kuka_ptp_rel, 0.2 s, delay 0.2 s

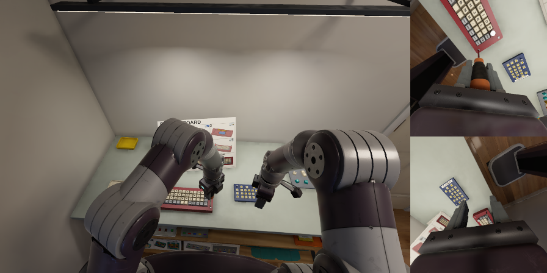R joints -1 -2 50 103 0 30 -70, 357 -183 1111, -1 0 -100, -94 33 1, 50. L joints -28 33 31 90 0 26 -106, 406 2 1035, 0 1 -100, 72 -70 -1, 31. Torso joints 891. Base. Head 4 45. Camera 23 4 1769, 70 4 -71, 6 -100 0

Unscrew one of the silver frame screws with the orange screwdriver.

L: PTP_REL {A1 0.26, A2 -0.12, A3 0.16, A4 0.02, A5 1.06, A6 -0.17, A7 23.66}
L: GRIP(0.0)
